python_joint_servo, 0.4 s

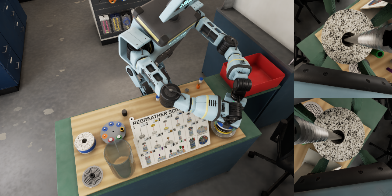R joints 106 20 -84 54 93 -80 -72, 640 -146 115, -6 22 -97, 97 25 0, 87. L joints 103 -1 -80 51 77 -76 -25, 616 -52 114, 6 -22 -97, -97 -26 -1, 87. Torso joints 395. Base. Camera 736 -824 1084, -46 43 -78, 73 69 -5
right.servo_j([1.847, 0.351, -1.473, 0.945, 1.620, -1.404, -1.261])
right.gripper.move(0.087)
left.servo_j([1.797, -0.025, -1.403, 0.886, 1.350, -1.330, -0.428])
left.gripper.move(0.087)
torso.move(0.395)
base.move(0.000, 0.000, 0.000)

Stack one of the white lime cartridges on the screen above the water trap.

right.servo_j([1.840, 0.341, -1.467, 0.939, 1.627, -1.398, -1.266])
right.gripper.move(0.083)
left.servo_j([1.790, -0.025, -1.398, 0.889, 1.349, -1.314, -0.426])
left.gripper.move(0.084)
